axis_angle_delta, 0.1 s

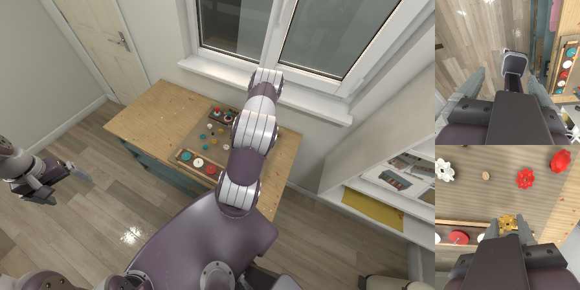R 188 -414 90, 0 0 -100, -82 -57 0, 40. L 415 176 395, 0 0 -100, 0 -100 0, 94. Base. Head -43 57. Camera -7 -49 888, 40 -37 -84, -68 -73 0

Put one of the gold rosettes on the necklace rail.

right position: -2.5 1.9 0.0; rotation: 0.01 0.01 -1.00 9.5; gripper: 3.4
left position: 0.0 0.0 0.0; rotation: -0.45 -0.89 0.03 0.1
base: 0.0 0.0 0.0
